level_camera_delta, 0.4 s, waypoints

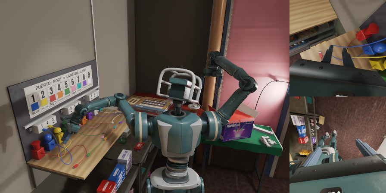R 463 412 1316, 0 100 0, 100 0 4, 110. L -486 668 1019, -48 81 -33, -57 0 82, 30. Base. Camera 827, 0 35 94, 100 0 0

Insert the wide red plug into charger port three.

R500500500 L560542469500451498500 B500500500
